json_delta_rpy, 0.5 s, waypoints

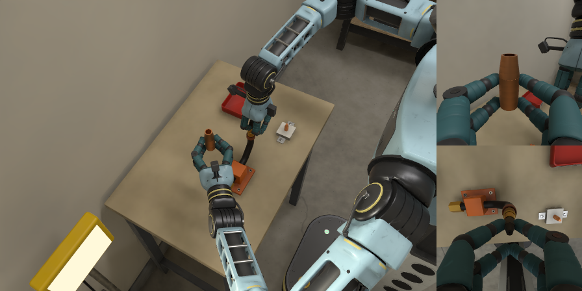R 437 -5 983, 0 0 -100, -8 -100 0, 6, tips 19 -11 131, 19 12 131, -19 6 128, -19 -5 128. L 499 141 1047, 64 -77 0, -77 -64 0, 19, tips 19 17 130, 19 -18 131, -19 -18 131, -19 17 130. Base. Camera 162 584 1904, 31 -44 -84, -86 -50 -6

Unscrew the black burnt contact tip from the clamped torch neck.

{"right": {"position": {"x": 11.6, "y": -19.7, "z": 0.6}, "rotation": {"roll": 0.1, "pitch": 0.1, "yaw": 71.4}, "grip": 0.00, "thumb": {"thumb_x": -0.1, "thumb_y": 16.6, "thumb_z": -7.9}, "index": {"index_x": 0.0, "index_y": -24.7, "index_z": -13.0}, "middle": {"middle_x": 0.0, "middle_y": -16.5, "middle_z": -9.5}, "ring": {"ring_x": 0.0, "ring_y": 16.4, "ring_z": -9.5}}, "left": {"position": {"x": 0.1, "y": -0.2, "z": 0.2}, "rotation": {"roll": 0.1, "pitch": 0.0, "yaw": 0.0}, "grip": 0.04, "thumb": {"thumb_x": 0.0, "thumb_y": -25.2, "thumb_z": -13.0}, "index": {"index_x": 0.0, "index_y": 40.8, "index_z": -28.9}, "middle": {"middle_x": 0.0, "middle_y": 40.9, "middle_z": -29.0}, "ring": {"ring_x": 0.0, "ring_y": -39.1, "ring_z": -26.0}}, "base": {"forward": -0.1, "left": -0.2, "turn_left": 0.0}}
